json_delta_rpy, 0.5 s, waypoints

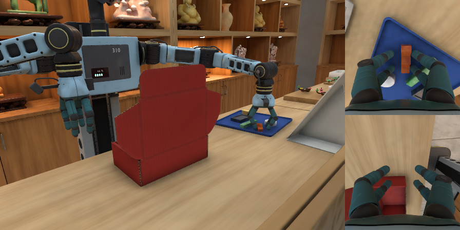R 433 -225 151, 0 0 -100, -100 0 0, 50, tips 18 -33 131, 19 33 131, -19 33 131, -19 -33 131. L 542 458 22, 0 0 -100, -78 -63 0, 34, tips 19 25 131, 19 -25 131, -19 -25 131, -19 25 131. Base. Camera 1047 -365 342, -77 57 -28, 60 80 -4

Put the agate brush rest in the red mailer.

{"right": {"position": {"x": -0.4, "y": 0.8, "z": 0.3}, "index": {"index_x": 0.0, "index_y": -0.3, "index_z": -0.3}, "middle": {"middle_x": 0.0, "middle_y": 0.1, "middle_z": 0.0}, "ring": {"ring_x": 0.0, "ring_y": -0.5, "ring_z": -0.3}}, "left": {"position": {"x": -0.1, "y": -0.1, "z": -0.3}, "rotation": {"roll": 0.2, "pitch": -0.2, "yaw": 0.1}, "grip": 0.20, "thumb": {"thumb_x": 0.0, "thumb_y": -6.0, "thumb_z": 0.0}, "index": {"index_x": 0.0, "index_y": 5.0, "index_z": 0.0}, "middle": {"middle_x": 0.0, "middle_y": 5.0, "middle_z": 0.0}, "ring": {"ring_x": 0.0, "ring_y": -5.0, "ring_z": 0.0}}, "base": {"forward": 0.0, "left": 0.7, "turn_left": 0.0}}
